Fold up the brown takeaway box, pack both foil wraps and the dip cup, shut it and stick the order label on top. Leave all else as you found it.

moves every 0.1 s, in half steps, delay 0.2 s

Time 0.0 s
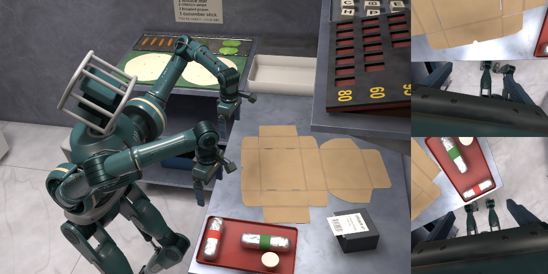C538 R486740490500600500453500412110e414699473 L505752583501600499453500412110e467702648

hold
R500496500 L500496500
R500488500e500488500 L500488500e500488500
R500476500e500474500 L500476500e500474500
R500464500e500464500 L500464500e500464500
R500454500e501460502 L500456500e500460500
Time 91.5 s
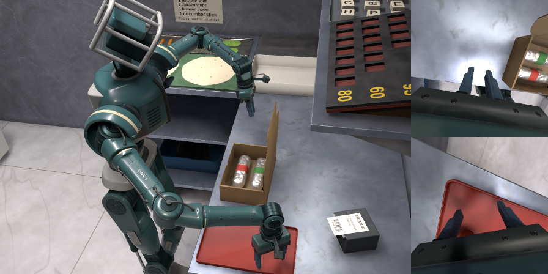C538 R530800469500600499407500463074e456734467 L530772632519597487476491403024e478717702

R506438527500480500500
R508470541500470500500
R511490549500464500500
R512496548500464500500
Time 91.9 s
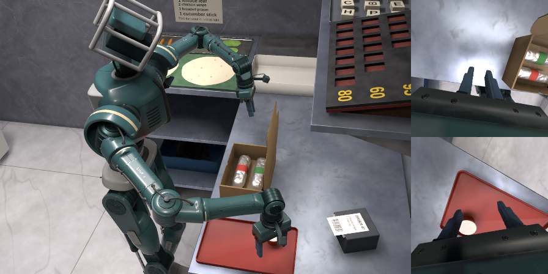C538 R531789475501600500413500451074e456730466 L530772633519597487476491403024e478717702

R512498548500464500500
R511498549498464501500
R511500549498464501500
R509506545500466500500
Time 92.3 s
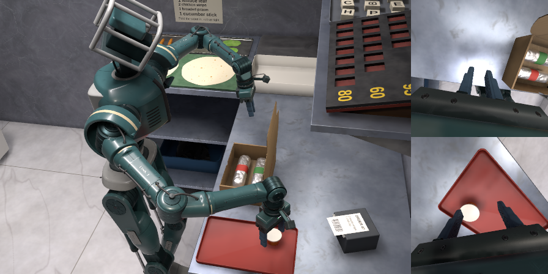C538 R534789487501600499433500426074e460729469 L530772633519597487476491403024e478717702

R507526531500476500500
R503548516500488500500
R502558506
R501554502
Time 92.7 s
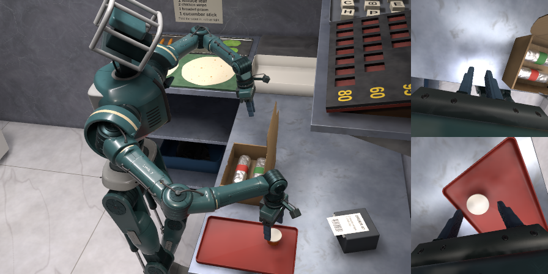C538 R535796493501600499445500417074e463732472 L530772633519597487476491403024e478717702

R500532500
R500510500
hold
hold
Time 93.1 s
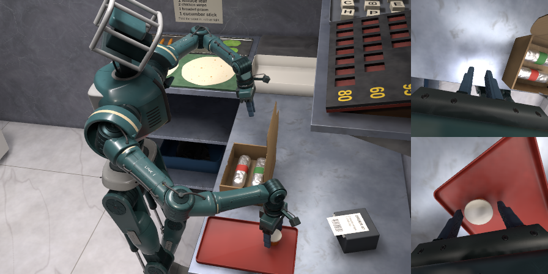C538 R535802493501600499444500417074e463735474 L530772633519597487476491403024e478717702

R500500500500500500477 L500500500500500500490
hold
hold
hold
hold
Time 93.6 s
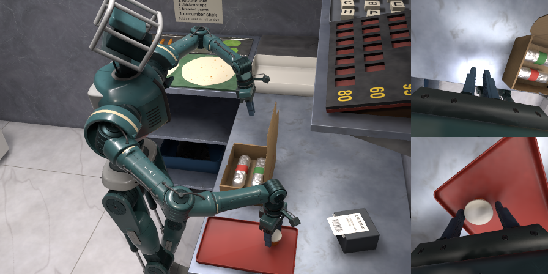C538 R535802493501600499444500417055e463735474 L530772633519597487476491403014e478717702

hold
R500492500500500500495 L502496499501498502500
R500454500500502500500 L507474496499492502500
R498416499500506500500 L514450490497486503500
R483406499500514500500 L517440487497482503500
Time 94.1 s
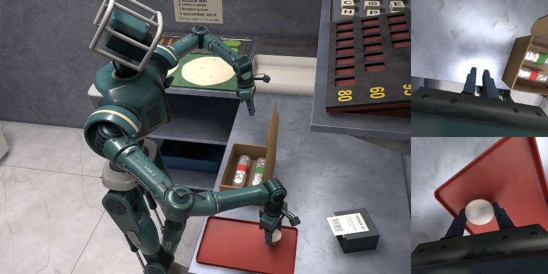C538 R535798493501600499444500417054e463733473 L531770632518598487479491403014e479716701

R464420498502522501500 L519438486497480505500
R445450498502530501500 L517438487499480504500
R430478498500534500500 L517438487499482504500
R425494502500536500500 L517440487497482505500
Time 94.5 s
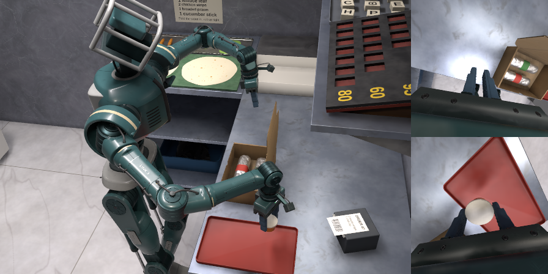C538 R526780492501600499429500429054e457727465 L535755629517598488495488401014e484715698

R430496504501538502500 L519440486497480503500
R439498514501538502500 L520442482497480503500
R449498526501538502500 L520444475497480503500
R465498542501536502500e490502495 L522448468497480503500e535476464
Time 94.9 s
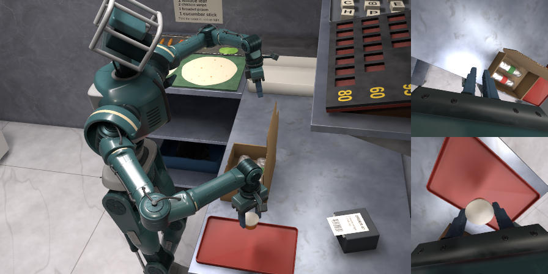C538 R513779494501600499414500449054e447727458 L538743626516598487508486401014e490712693

R480498558502536499500e514516512 L523452464499480502500
R497498580500536500500e537520526 L521458458499480502500
R512500595500536500500 L521464452499480502500
R518500603500536500500 L522468449499478502500
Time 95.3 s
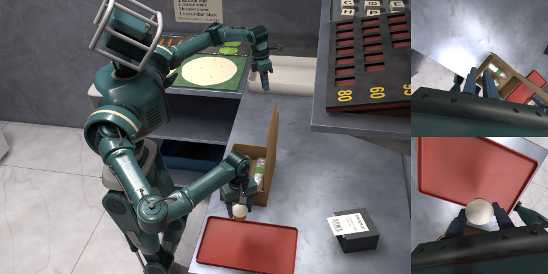C538 R508779506500600499403500475054e449730460 L543732618515598488524484404014e498707684

R521500604502538499500 L521472446499480502500
R520500602502536499500 L521476444496480501500
R520500602502536499500 L521476444498480501500
R521500604500536500500 L521476444498482501500
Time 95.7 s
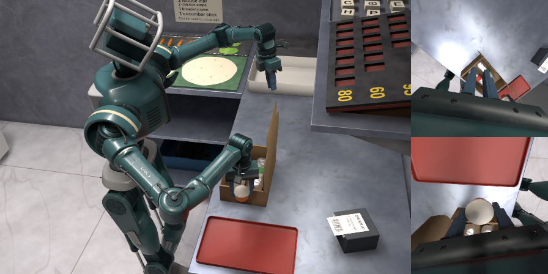C538 R512779529500600499400500502054e463734473 L548726606515598488539484409014e506703672

R519500597500534500500 L520478448498482501500
R511500559501520498500 L514486469
R503498518501506498500 L503496489
R500498500
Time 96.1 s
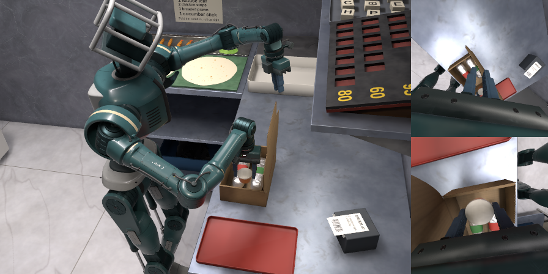C538 R516779548500600499403500524054e473735487 L552721596515598489550483415014e510700661

hold
hold
hold
hold
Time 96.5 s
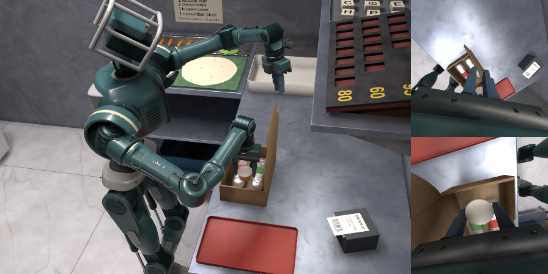C538 R516779548500600499403500525054e473735487 L551721596515598489549483415014e510700661

L501500502
hold
hold
hold
R498542501
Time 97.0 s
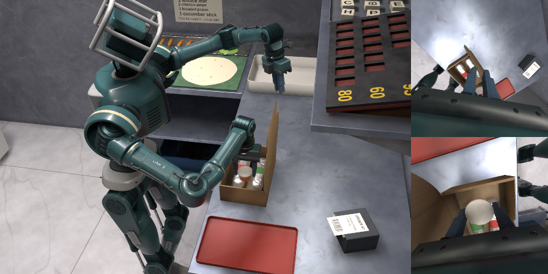C538 R516779548500600499403500525054e473735487 L552721596515598489549483415014e510700661

R498582499
R498598499
R499590498500500500500
R498562501
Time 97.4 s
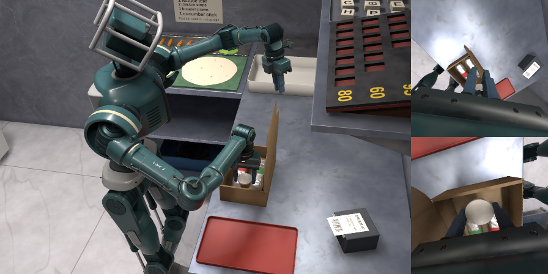C538 R516793548500600499403500525054e471741488 L552721596515598489549483415014e510700661

R498530501
R500510500
hold
hold
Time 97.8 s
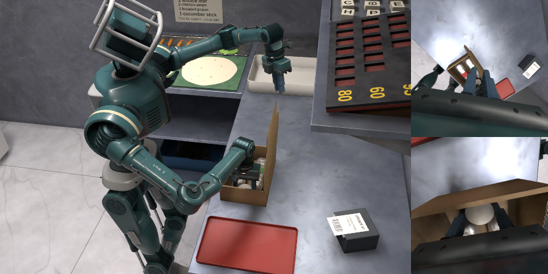C538 R515802548500600499403500525054e469745489 L551721596515598489549483415014e510700661

R500500500500500500512
hold
hold
hold
R500494500 L501500496
